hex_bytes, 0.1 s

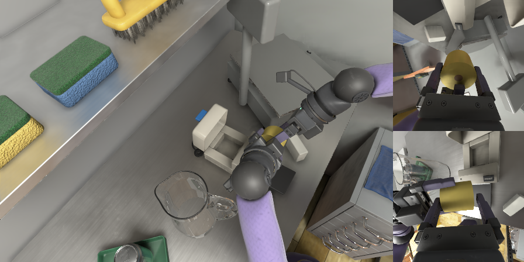R 130 481 281, -65 75 -11, 47 51 72, 68. L 110 491 267, 37 61 70, -57 -45 69, 59. Camera 678, -10 84 54, 99 12 0

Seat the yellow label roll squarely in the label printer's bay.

8007FF8007E97F87F81AD800800800800800800374
